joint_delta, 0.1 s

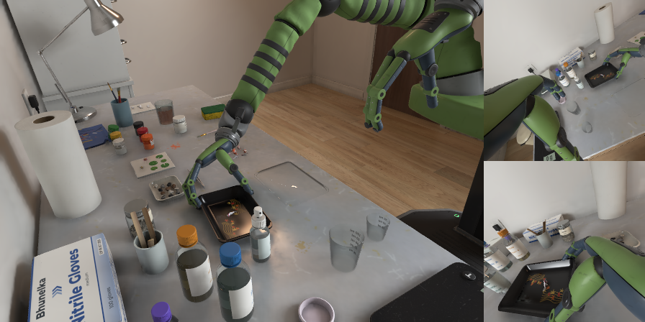R joints 10 65 -7 72 -84 -32 107, 841 -181 21, 14 78 -61, 98 -18 0, 108, tips 15 -24 142, 23 99 144, 6 98 144. L joints -24 22 1 114 -68 33 74, 598 72 252, 0 0 -100, -100 0 0, 118, tips 15 27 141, 23 -110 144, 6 -110 144. Torso joints 423. Camera 1056 405 464, -37 -79 -49, -88 46 -8

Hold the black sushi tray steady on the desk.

R500498501505505501494498t500502501i500499500m500499500 L494510499495494501512500
